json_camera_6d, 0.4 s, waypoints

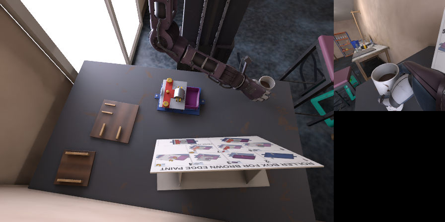R 400 -99 703, 70 -17 70, 54 76 -36, 46, tips 13 11 104, 17 69 105, 3 70 105, -11 69 102, -23 65 92. Base. Camera 694, -1 -42 -91
{"arm": {"position": [0.400, -0.099, 0.703], "rotation": [0.472, -0.626, -0.620, 0.542, 0.761, -0.356], "gripper": 0.046, "thumb": [0.013, 0.011, 0.104], "index": [0.017, 0.069, 0.105], "middle": [0.003, 0.070, 0.105], "ring": [-0.011, 0.069, 0.102], "little": [-0.023, 0.065, 0.092]}, "base": [0.000, 0.000, 0.000]}

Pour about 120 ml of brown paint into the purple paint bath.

{"arm": {"position": [0.399, -0.103, 0.695], "rotation": [0.471, -0.626, -0.621, 0.541, 0.761, -0.357], "gripper": 0.032, "thumb": [0.012, 0.016, 0.105], "index": [0.017, 0.065, 0.105], "middle": [0.003, 0.066, 0.105], "ring": [-0.010, 0.068, 0.102], "little": [-0.023, 0.065, 0.092]}, "base": [0.000, 0.000, 0.000]}
